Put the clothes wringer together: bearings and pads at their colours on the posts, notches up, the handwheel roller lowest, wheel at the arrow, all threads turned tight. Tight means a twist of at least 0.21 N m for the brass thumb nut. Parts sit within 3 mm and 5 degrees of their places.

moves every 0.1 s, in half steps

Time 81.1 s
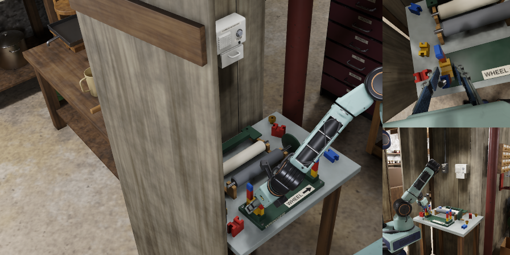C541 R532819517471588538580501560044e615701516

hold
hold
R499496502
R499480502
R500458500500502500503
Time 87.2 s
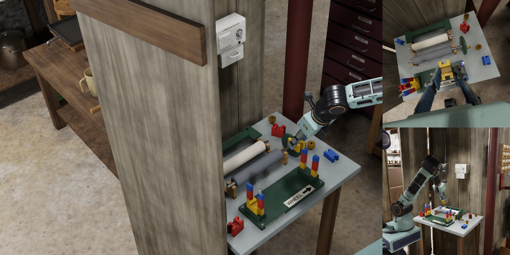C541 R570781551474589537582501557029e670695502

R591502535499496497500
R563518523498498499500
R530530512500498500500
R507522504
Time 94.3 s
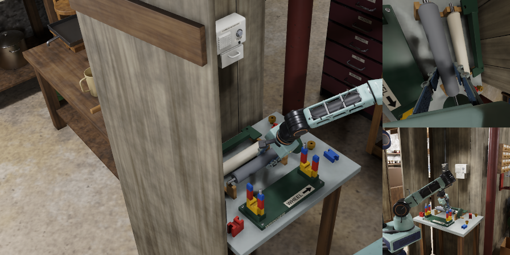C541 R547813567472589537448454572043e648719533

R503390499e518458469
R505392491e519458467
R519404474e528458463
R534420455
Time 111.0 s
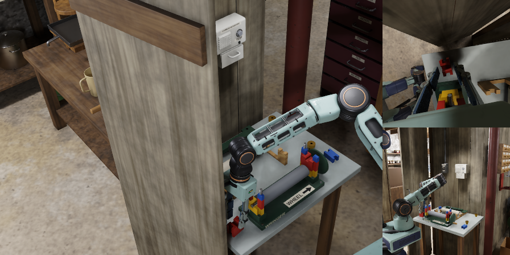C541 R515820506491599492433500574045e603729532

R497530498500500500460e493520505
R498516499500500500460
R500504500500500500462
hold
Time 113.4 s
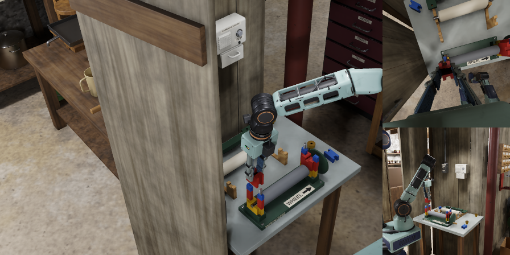C541 R531782519493599510580500559029e621693507

hold
R500502500
R502516497499500502500
R503530495
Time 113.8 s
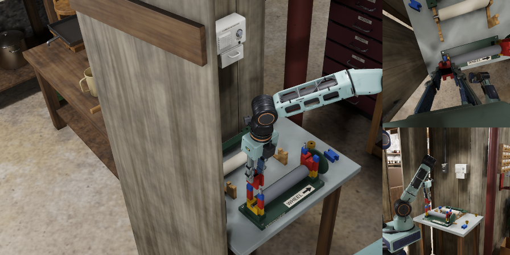C541 R532784519493599509581501559029e622693507

R502536497
R499534497
R501538498
R500544500
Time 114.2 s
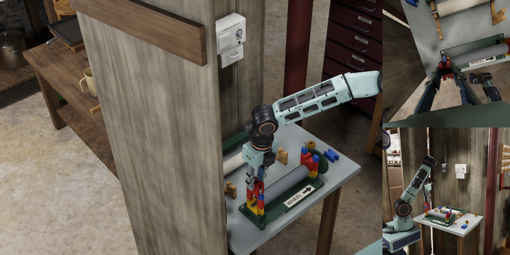C541 R532791518493599509581500559029e620694509

R500558500e487522523
R500568500
R500558500
R501538498
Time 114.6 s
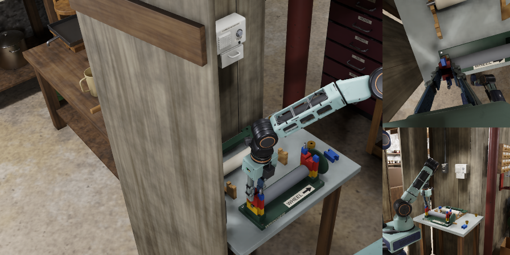C541 R532805518493599509581501559029e617699513

R500518500
R500506500498500499500
hold
hold
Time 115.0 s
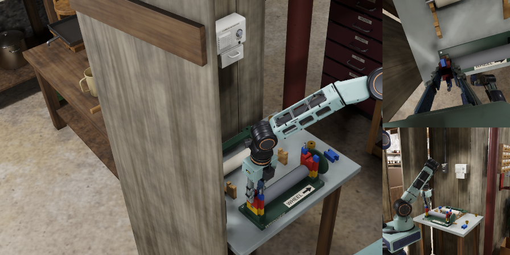C541 R532807518493599509581500559029e616699514

R500502500499500502514
hold
hold
hold
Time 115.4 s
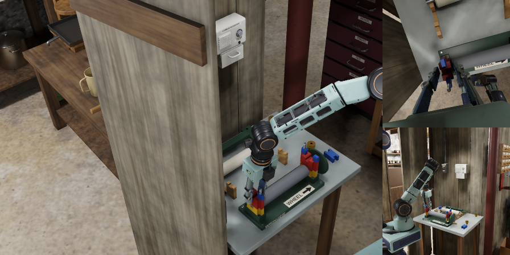C541 R532807518492599508581501559044e616699514

R500498500
hold
R500496500
R500478500501498498500
R500456500503492499504
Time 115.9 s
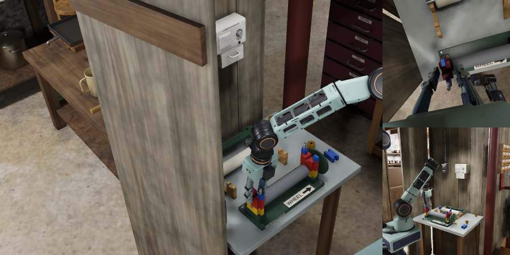C541 R532805518493599508580501560044e617699513

R501430503506476501500e528478483
R502416513511460501506e537478486
R504438541516448500500e537492500
R507470573519442499503e535508519
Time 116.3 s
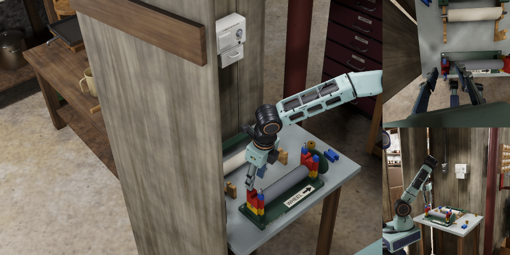C541 R532791521489599513565497576052e624695510

R510496593517444498500e532522534
R512512601518448496504e529528539
R513518599518452496500e525532537
R512518598518452496503e525532537
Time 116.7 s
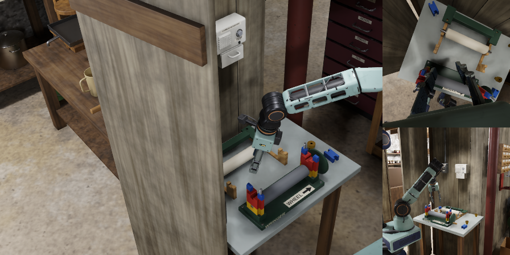C541 R535791544484596521524483596058e630701519

R511522600521450496500e522536538
R505530597522448494503
R500542590524446493500
R494556581525446491500
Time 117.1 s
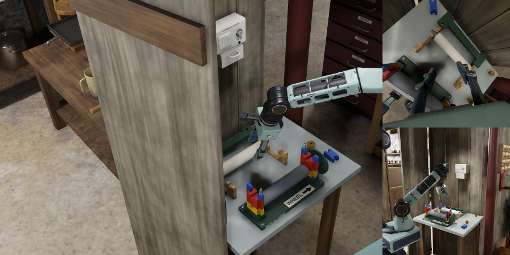C541 R537798565478593528485468594064e634709527

R486570570526448490500e491550536
R480574556524452490500e486550533
R482562536520462493500e485538523
R487542520515476494500e488524514
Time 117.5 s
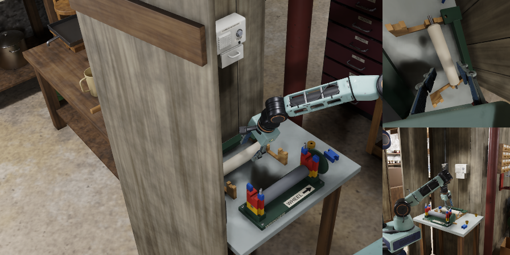C541 R533812578474590535452457576064e632720534

R492522507
hold
hold
R501500498500498500500
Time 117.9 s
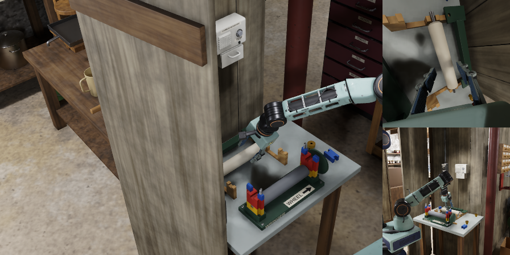C541 R532815579473589536448455572064e631721535

hold
R496508503
R492518507
R489532512500502500497
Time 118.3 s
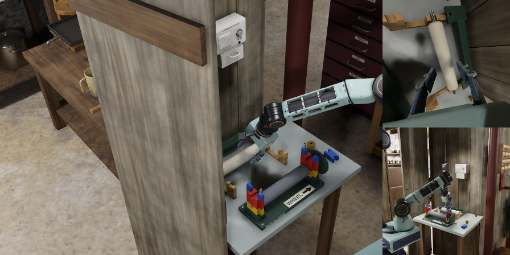C541 R532817579473589536447455572064e630723536

R487542516
R487540516500500500494
R490532513
R493520508
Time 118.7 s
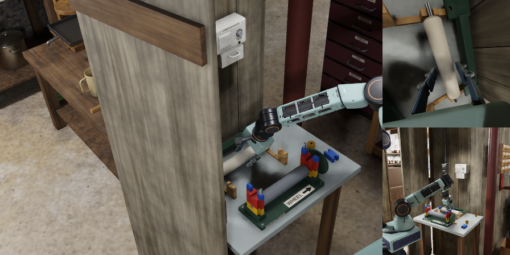C541 R529825583473589536447455572058e626728538

hold
hold
R500498500502500501460
R500500500502500501460
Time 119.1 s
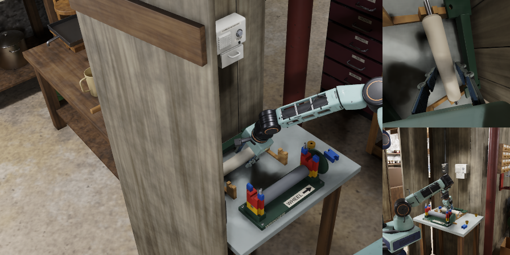C541 R529827583473589536447455572056e625729538

R500500500500500500460
R500500500498500499460
R500496500500500500490
R500480500500500500490e508494498
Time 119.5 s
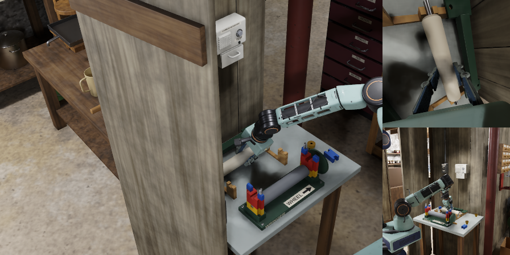C541 R529827583473589536447455572043e625729538

R500456500500500500490e512486495
R500422500e516470488
R503402499e517460482
R502392497e517456477
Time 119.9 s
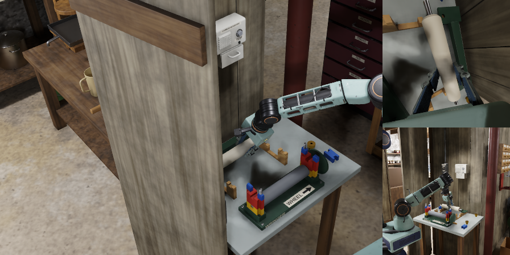C541 R529812583474589536447455572043e628723536

R505396491e518456476
R519406474e530450471
R534420455
R549446436
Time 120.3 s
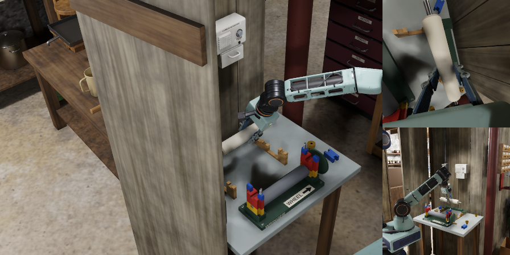C541 R533792577473589536447455572043e635712529

R559468423
R562482418e561452452
R562486418e559460453
R562488418e558460445
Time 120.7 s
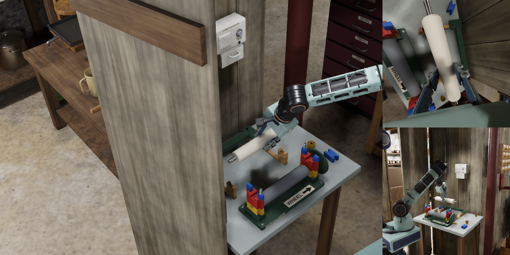C541 R544787562473589537447454572043e648701518

R563488416e555462442
R562490418e555468442
R558496425e553476450
R538512448e533488470
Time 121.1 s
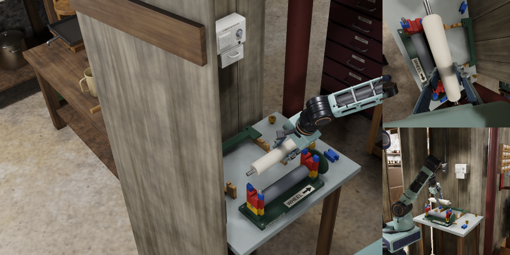C541 R558785544473589537447454572043e660693505

R519526474
R505520491
hold
hold
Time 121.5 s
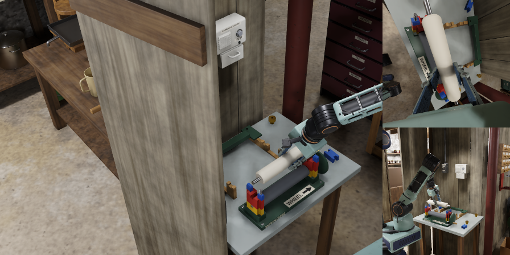C541 R561789539473589536447455572043e660693504

hold
R500518500
R500538500
R500546500
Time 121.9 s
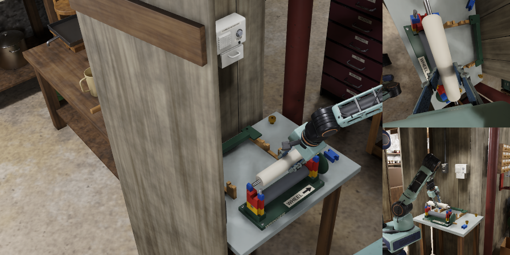C541 R561794539473589536447455572043e658692505

R501542498
R501538498499498502500
R501532498
R501530498e487510516
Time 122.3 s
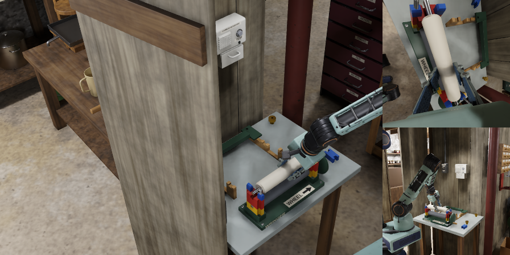C541 R561802539473589536447455572043e654693507

R500526500e487508516
R500514500e492504507
R501502498e497502501
Re500502500
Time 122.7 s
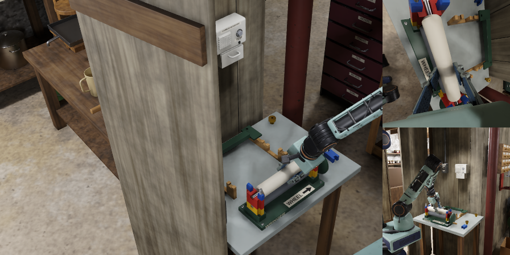C541 R561807539473589536447455572043e652694509

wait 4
R503500499
hold
hold
hold
R500502500500500500515
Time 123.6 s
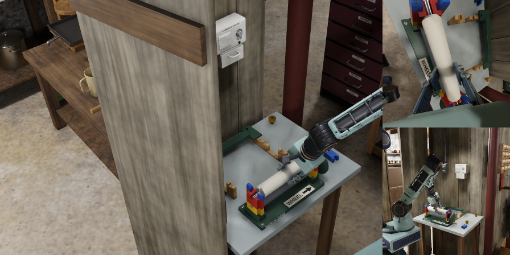C541 R561807539473589536447455572043e652694509

hold
R500500500
hold
hold
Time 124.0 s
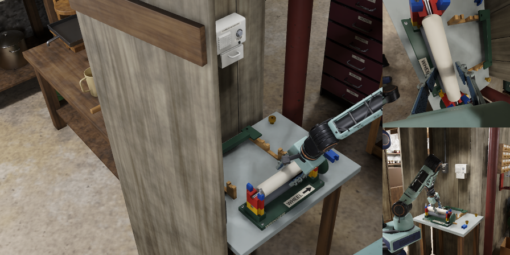C541 R561807539473589536447454572058e652694509

hold
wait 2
R503490495
R509472489
R517452491498510503500
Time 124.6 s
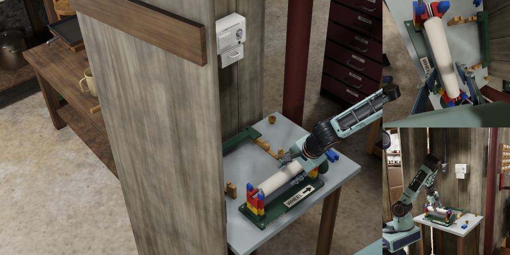C541 R562804538473589536447454571058e654692506

R525436500492526510500e552490460
R545442514489538515500e569500463
R574468528489542516500
R591490535489540516500
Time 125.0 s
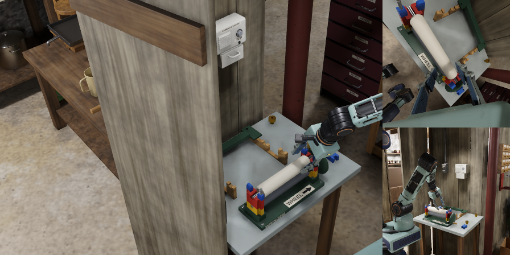C541 R575792541473589537475456586058e668692497

R596496537489540516500
R594496536489542516500
R593494538489542515500
R593496538489542515500
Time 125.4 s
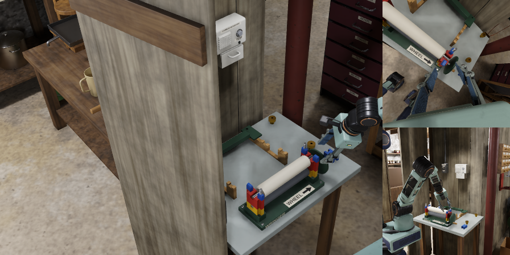C541 R596791550473589538509463592058e686697488

R594500541489544516500
R588512544488548518500
R579528551486556522500e524514481
R564546554485558523500e503504504
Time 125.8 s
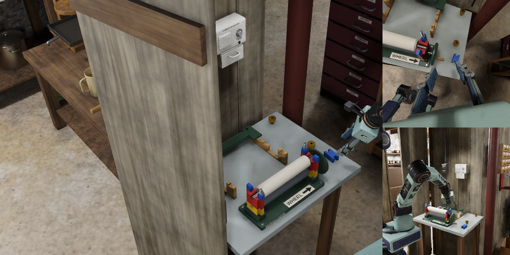C541 R615796560474588539549477584058e696702481

R545564555485558523500e480492528
R523574554486556522500e460488551
R501580548488550521500e449490568
R490572538491540516500e451496567
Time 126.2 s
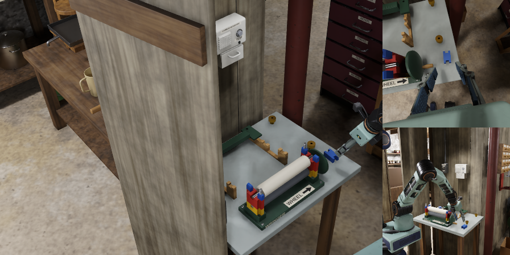C541 R619812571475588540580496560058e690701491

R488552525494528510500e462500552
R489530515497516505500
R494512506
hold
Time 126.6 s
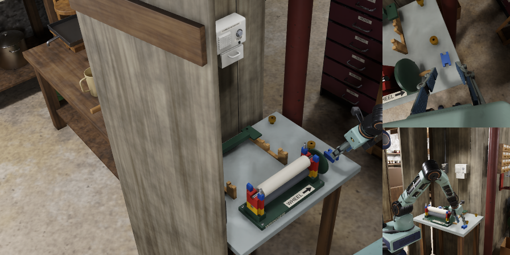C541 R617818574476588540586500551058e685702499

hold
R498498499
hold
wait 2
R498498499
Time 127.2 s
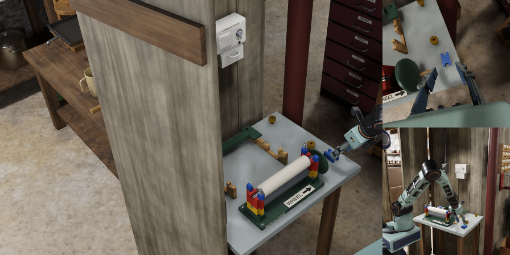C541 R617818574476588540586500551058e685702499

hold
R500500500
hold
R499502502500500500496
R496512507
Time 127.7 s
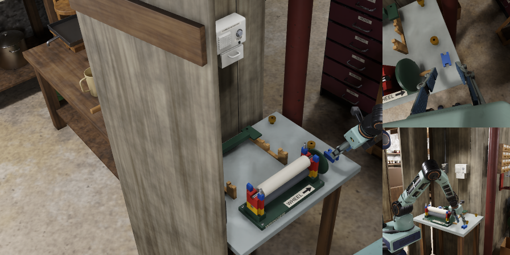C541 R617818574476588540586500551058e685702499

R492524514500502500490
R488536521
R487542523500502500496
R489536519
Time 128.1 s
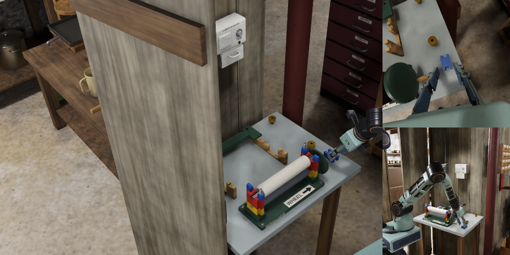C541 R615824577476588541586500551045e683706507

R492526514
R496514507
R499504502
hold
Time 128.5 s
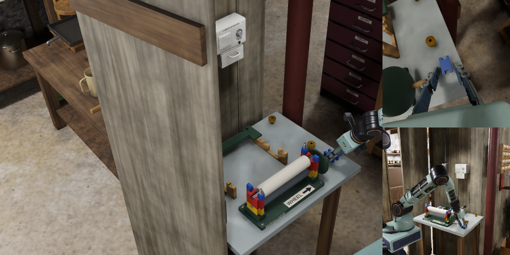C541 R614829580476588541587500550044e682709511

R500498500500500500460
R500500500500500500460
R500500500500500500460
R500500500500500500462
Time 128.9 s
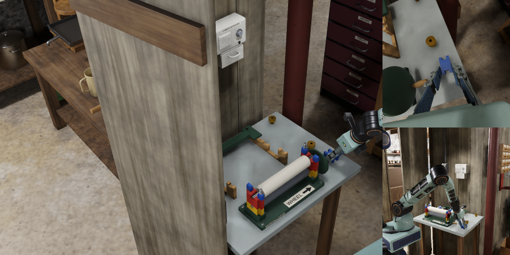C541 R614829580476588541587500550030e682709511

hold
hold
R500496500
R500478500
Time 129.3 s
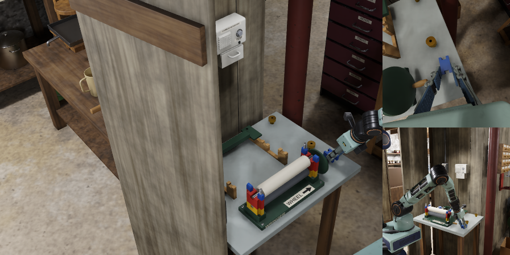C541 R614828580476588541587500550029e682709511

R500454500500498500500e500474470
R500424500e509470455
R498404499500496500500e518472444
R487398486500494500500e518472444
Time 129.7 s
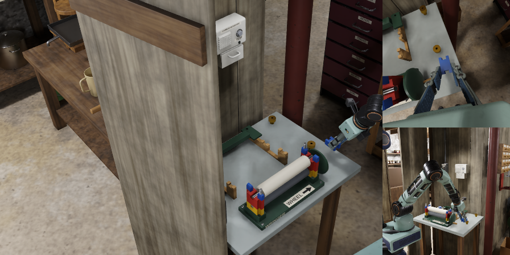C541 R614813580476588540586500551029e683703501

R472404473500494500500e510474449
R454418456500494500500e495470456
R441434442500494500500e484468459
R436440434500494500500e479468463
